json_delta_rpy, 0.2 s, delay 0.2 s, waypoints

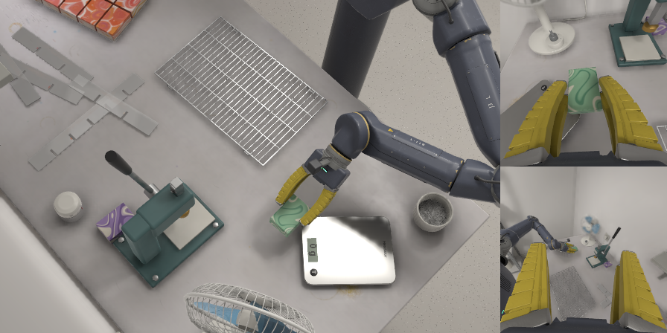R 406 -119 647, 31 91 -28, 95 -31 3, 110. L 522 423 102, 80 21 -56, 26 -97 0, 53. Camera 899 764 1488, -23 -32 -92, -85 52 3

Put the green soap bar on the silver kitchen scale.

{"right": {"position": {"x": 0.2, "y": -0.1, "z": 0.0}}, "left": {"position": {"x": -32.5, "y": 42.8, "z": -4.0}, "rotation": {"roll": 0.2, "pitch": 0.0, "yaw": -3.6}, "grip": 0.40}}
